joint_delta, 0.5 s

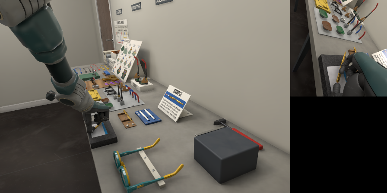R joints 53 66 -115 106 -22 -19 90, 368 -215 18, 3 3 -100, 82 57 4, 14, tips 17 27 106, 18 66 106, 7 45 63, -10 43 56, -22 42 51. Torso joints 852. Base. Camera 130 -868 382, 55 76 -35, 79 -61 -7

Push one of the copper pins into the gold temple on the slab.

R508504494507508499493504t500499500i499504501m500499500r499500500l500500500 B500500500
